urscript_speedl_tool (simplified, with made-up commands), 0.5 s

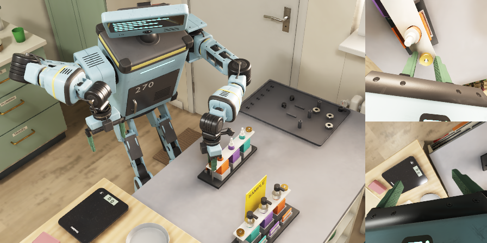R -333 1037 1185, 0 100 0, 83 0 55, 110. L 45 1246 1254, 0 100 -2, 23 -2 -97, 36. Base. Camera 1362, -4 63 78, 100 6 0

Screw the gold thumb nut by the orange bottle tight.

right: speedl(in_tool([0.000, 0.000, 0.000, 0.00, 0.00, 0.00]), a=5)
right: rq_move(0)
left: speedl(in_tool([0.000, 0.000, 0.000, 0.00, 0.01, -0.47]), a=5)
left: rq_move(254)
set_base([0.000, 0.000, 0.000])
